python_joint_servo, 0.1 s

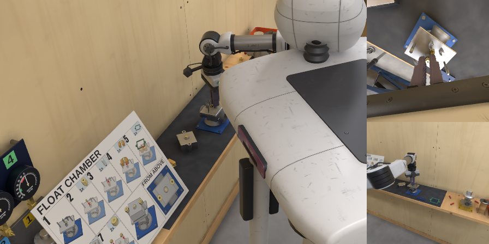R joints 46 109 -86 109 -71 88 148, 691 88 96, -1 0 -100, 100 9 -1, 8. Torso joints 574. Base. Camera -643 448 1004, 80 -14 -58, -25 -96 -10
arm.servo_j([0.800, 1.898, -1.495, 1.904, -1.233, 1.536, 2.586])
arm.gripper.move(0.008)
torso.move(0.574)
base.move(0.000, 0.000, 0.000)

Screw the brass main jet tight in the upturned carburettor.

arm.servo_j([0.804, 1.927, -1.515, 1.899, -1.210, 1.509, 2.902])
arm.gripper.move(0.023)
